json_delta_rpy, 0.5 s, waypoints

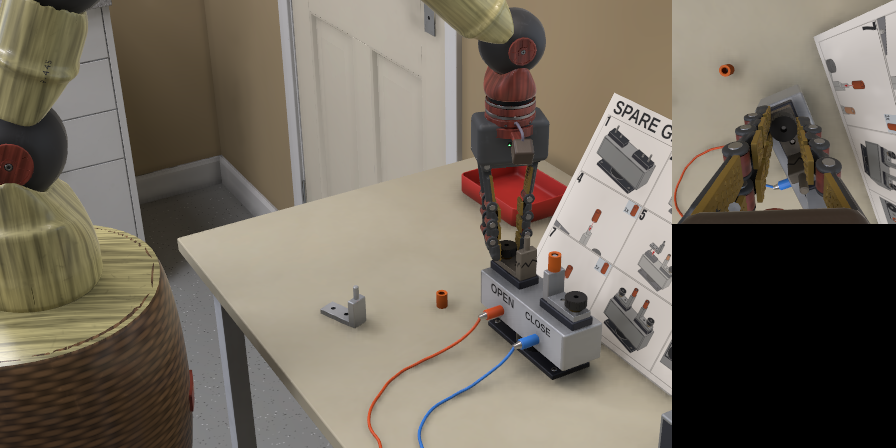R 643 56 128, 0 0 -100, 100 -1 0, 25. Base. Camera 308 -1228 871, 7 88 -47, 99 -11 -5

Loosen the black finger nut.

{"arm": {"position": {"x": 0.1, "y": 0.5, "z": 3.2}, "rotation": {"roll": 0.2, "pitch": -0.4, "yaw": 63.4}, "grip": 0.12}, "base": {"forward": 0.1, "left": 0.2, "turn_left": 0.0}}
